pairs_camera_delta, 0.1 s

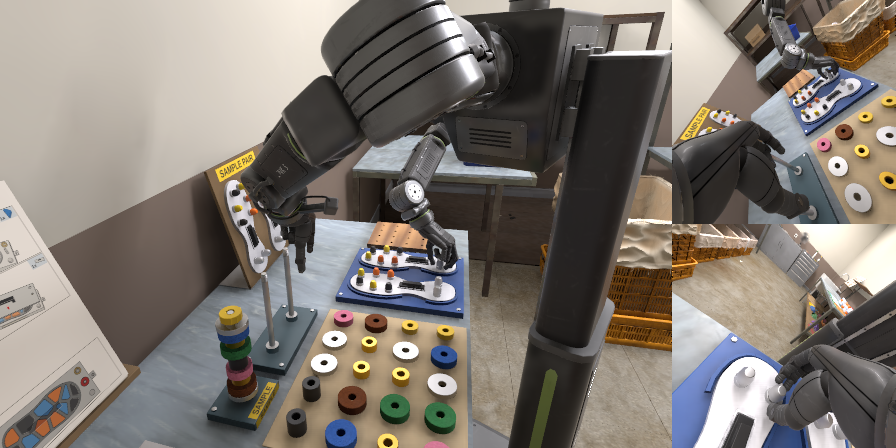R 274 102 1068, 2 92 39, 89 16 -43, 24, tips 12 21 104, 20 58 105, 5 57 105, -8 34 55, -18 33 50. L -53 57 712, 4 92 40, -14 40 -91, 38, tips 13 -5 104, 12 -73 105, 5 -36 63, -9 -33 55, -18 -33 50. Base. Camera 572, -3 -92 -40

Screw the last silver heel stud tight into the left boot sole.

R: position x=+0 y=-2 z=+2 rotation rx=-0.1 ry=-23.0 rz=-11.1 grip=-7 thumb thumb_x=+0 thumb_y=+4 thumb_z=+0 index index_x=+0 index_y=-4 index_z=+0 middle middle_x=+0 middle_y=-5 middle_z=+0 ring ring_x=+0 ring_y=+0 ring_z=+0 little little_x=+0 little_y=+0 little_z=+0 | L: position x=+0 y=+0 z=+0 grip=-1 thumb thumb_x=+0 thumb_y=+1 thumb_z=+0 index index_x=+0 index_y=-1 index_z=+0 middle middle_x=+0 middle_y=+0 middle_z=+0 ring ring_x=+0 ring_y=+0 ring_z=+0 little little_x=+0 little_y=+0 little_z=+0
